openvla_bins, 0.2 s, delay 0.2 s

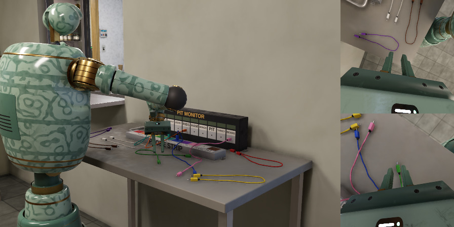R -50 152 1613, 6 94 -34, -99 2 -11, 23. L -511 -129 2017, 25 97 2, -52 15 -84, 23. Base. Camera 1311, 0 -98 -18

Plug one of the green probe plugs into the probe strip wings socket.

128 140 129 128 126 130 53 128 128 128 128 128 128 53 128 128 128
